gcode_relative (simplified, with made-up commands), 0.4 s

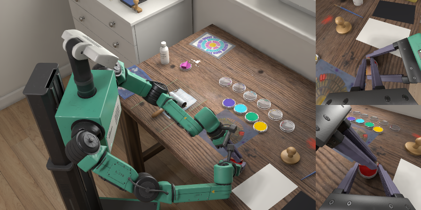R 587 34 19, 22 73 -64, 96 -29 0, 57. L 595 37 46, 57 -18 -80, -29 -96 0, 11. Camera 518 -1091 1438, -14 71 -69, 99 12 -8

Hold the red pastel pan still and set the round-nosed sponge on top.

T1 G91 G1 X0.0 Y0.0 Z0.0 A0.0 B0.0 C0.0 S54.0
T2 G91 G1 X0.8 Y0.5 Z-15.4 A-0.3 B-0.3 C0.0 S10.7
